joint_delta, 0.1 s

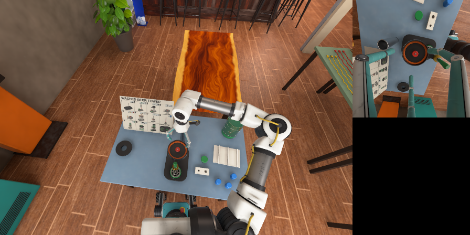R joints 117 32 -102 102 -70 87 95, 463 -36 311, -2 1 -100, -89 45 2, 106, tips 0 -60 199, 51 29 200, -51 30 200. Torso joints 299. Base. Camera 113 -7 1110, 53 -1 -85, -2 -100 0

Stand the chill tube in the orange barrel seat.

R471494489413474500422501t500500500i501500500m500500500 B500500500
